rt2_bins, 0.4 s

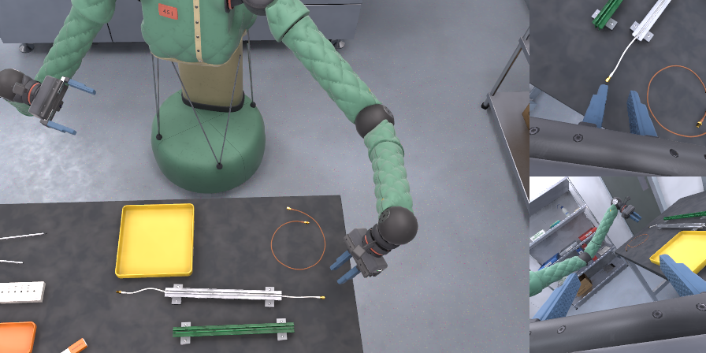R 616 -157 229, 20 98 -7, 92 -21 -33, 110. L 903 575 95, 31 -49 -81, -85 -53 0, 28. Camera 1416 432 1305, -53 -6 -84, -15 99 3

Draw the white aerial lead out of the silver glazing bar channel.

0 128 128 128 128 128 128 0 146 112 105 128 128 128 190
